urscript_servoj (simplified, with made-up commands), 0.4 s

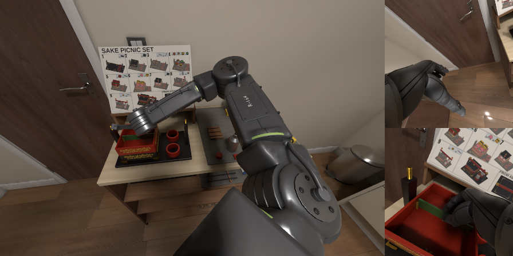R joints 109 40 -120 114 49 -69 128, 567 -150 920, 23 23 -94, 82 -57 6, 1, tips 12 31 105, 20 45 105, 5 44 106, -8 35 50, -18 35 45. L joints 8 117 19 114 107 -70 33, 429 342 1162, 0 0 -100, -100 0 0, 81, tips 13 10 103, 18 -89 104, 3 -90 105, -11 -90 102, -24 -88 86. Torso joints 654. Base. Head -42 43. Camera 115 -55 1330, 54 -50 -68, -67 -74 0
right: servoj([1.9084, 0.7010, -2.1009, 1.9899, 0.8606, -1.2026, 2.2321])
right: rq_move(253)
right: set_thumb([0.012, 0.031, 0.105])
right: set_index([0.020, 0.045, 0.105])
right: set_middle([0.005, 0.044, 0.106])
right: set_ring([-0.008, 0.035, 0.050])
right: set_little([-0.018, 0.035, 0.045])
left: servoj([0.1441, 2.0388, 0.3391, 1.9979, 1.8725, -1.2243, 0.5691])
left: rq_move(0)
left: set_thumb([0.013, 0.010, 0.103])
left: set_index([0.018, -0.089, 0.104])
left: set_middle([0.003, -0.090, 0.105])
left: set_ring([-0.011, -0.090, 0.102])
left: set_little([-0.024, -0.088, 0.086])
set_torso([0.654])
set_base([0.000, 0.000, 0.0000])
set_head([-0.7395, 0.7438])

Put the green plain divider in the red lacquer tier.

right: servoj([1.8984, 0.6951, -2.1145, 1.9856, 0.8426, -1.1925, 2.2475])
right: rq_move(255)
right: set_thumb([0.013, 0.037, 0.103])
right: set_index([0.019, 0.041, 0.104])
right: set_middle([0.005, 0.040, 0.104])
right: set_ring([-0.008, 0.035, 0.049])
right: set_little([-0.017, 0.034, 0.045])
left: servoj([0.1446, 2.0373, 0.3374, 2.0001, 1.8702, -1.2233, 0.5705])
set_torso([0.655])
set_base([0.000, 0.000, 0.0003])
set_head([-0.7377, 0.7441])
